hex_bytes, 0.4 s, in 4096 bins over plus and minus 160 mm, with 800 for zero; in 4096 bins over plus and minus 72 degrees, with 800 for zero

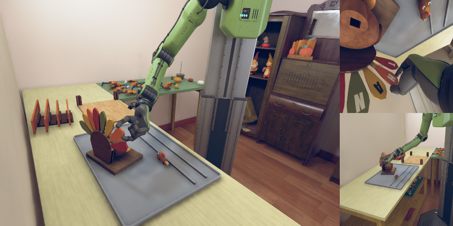R -140 309 578, -55 -10 -83, 51 75 -43, 16, tips 15 25 125, 15 69 126, 6 43 72, -10 40 64. Base. Camera 495, 2 37 93, 100 -6 0

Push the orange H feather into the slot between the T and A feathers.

73C7FE822800800800FFF8108B27D781B7437CB8027FD7D58008007D7800800800
